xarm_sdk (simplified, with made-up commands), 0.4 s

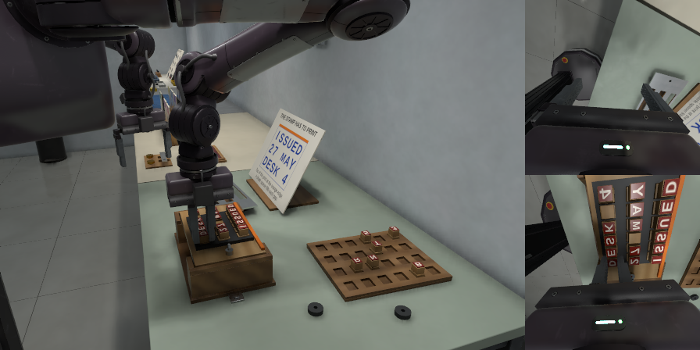R 249 -123 849, 0 0 -100, 92 -40 0, 17. L 330 257 891, 0 0 -100, 99 -13 0, 110. Base. Camera -87 -661 1203, 63 69 -36, 74 -67 -1
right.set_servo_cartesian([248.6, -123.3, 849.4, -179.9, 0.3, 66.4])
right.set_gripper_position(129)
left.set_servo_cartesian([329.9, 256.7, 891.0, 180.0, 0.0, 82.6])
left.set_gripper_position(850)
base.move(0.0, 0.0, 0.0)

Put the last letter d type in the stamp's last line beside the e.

right.set_servo_cartesian([249.0, -123.5, 848.0, -180.0, 0.2, 66.3])
right.set_gripper_position(214)
left.set_servo_cartesian([330.1, 256.3, 891.0, 180.0, 0.0, 82.5])
base.move(-0.1, 0.0, 0.0)
